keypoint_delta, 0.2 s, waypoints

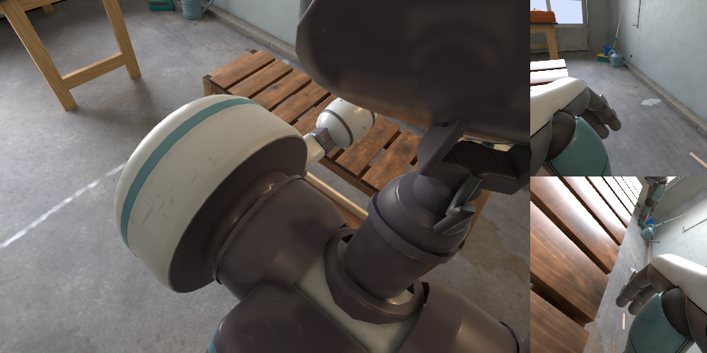R 746 754 705, 21 94 26, -70 -4 72, 85, tips 21 6 154, 30 111 155, 6 111 154. L 433 746 989, 37 82 44, 66 10 -74, 84, tips 22 -6 153, 30 -111 155, 6 -110 154. Base. Camera 1585, 5 80 59, 100 -6 0

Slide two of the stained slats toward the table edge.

R500501500504500497498500504t500500500i500500500m500500500 L500502501503500495497499502t500500500i500501499m500499500
